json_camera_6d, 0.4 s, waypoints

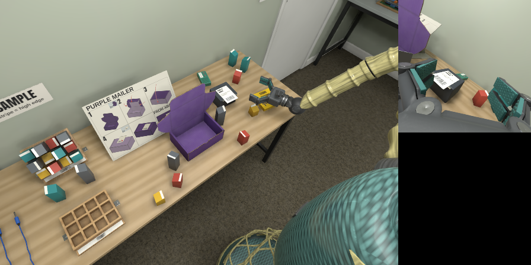R 293 -234 1237, -85 -44 28, 52 -80 31, 112. Base. Camera 1053, 4 -56 -83
{"arm": {"position": [0.293, -0.234, 1.237], "rotation": [-0.090, -0.406, -0.910, 0.517, -0.799, 0.305], "gripper": 0.112}, "base": [0.000, 0.000, 0.000]}

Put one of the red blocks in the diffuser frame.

{"arm": {"position": [0.201, -0.322, 1.291], "rotation": [-0.277, -0.477, -0.834, 0.438, -0.835, 0.333], "gripper": 0.112}, "base": [0.000, 0.000, -0.001]}
